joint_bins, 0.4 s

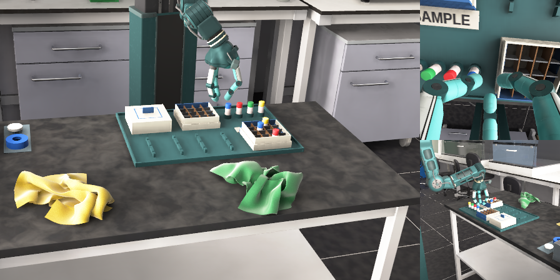R joints 26 2 105 40 -93 109, 411 -81 933, 6 -1 -100, -63 -78 -3, 24, tips 0 -21 152, 17 10 152, -17 10 152. Torso joints 824. Base. Camera 1728 -956 1584, -75 48 -45, 51 86 7

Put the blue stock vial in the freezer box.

105 122 130 104 160 181 41 128 128 128 128 128 128 128 128 128 128 128 128 128
